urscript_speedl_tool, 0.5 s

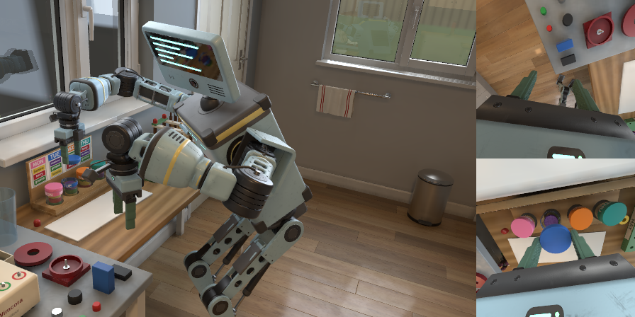R -552 661 1446, 0 100 0, 30 0 95, 57. L -229 558 905, 0 100 -1, -56 1 83, 70. Base. Camera 832, 3 39 92, 100 -9 0

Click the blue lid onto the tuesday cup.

speedl(in_tool([0.012, -0.021, 0.077, 0.00, 0.00, 0.09]), a=5) # right
rq_move(138) # right
speedl(in_tool([0.000, 0.000, 0.000, 0.00, 0.00, 0.00]), a=5) # left
rq_move(92) # left
set_base([0.000, 0.000, 0.000])
